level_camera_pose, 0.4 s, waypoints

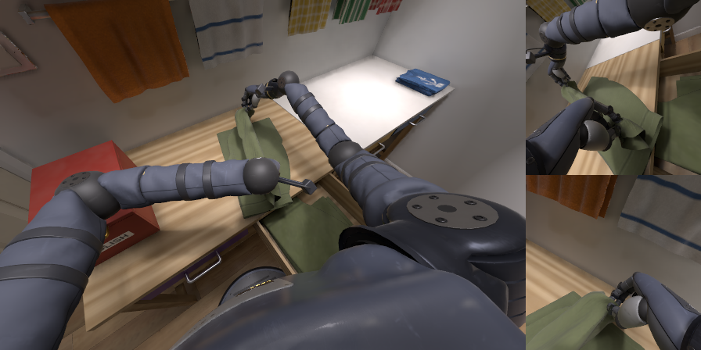R -66 449 652, -38 92 1, -62 -27 74, 0, tips 16 47 121, 19 62 126, 4 58 125, -13 53 122, -27 55 109. L 20 475 293, -7 100 1, -23 -1 -97, 0, tips 21 -50 121, 30 -59 126, 4 -47 122, -12 -50 122, -27 -52 109. Base. Head -25 55. Camera 724, 0 82 57, 100 0 0
R483612413462592501438473574000t500500500i500500500m500500500r500500500l500500500 L505619323493600501477499403000t500500500i500500500m500500500r500500500l500500500 B500500500 E500500

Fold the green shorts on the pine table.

R490620417460592499439475575000t503523487i501478491m501490495 L510624325492600502472499404000t499478486i490521491m500501499
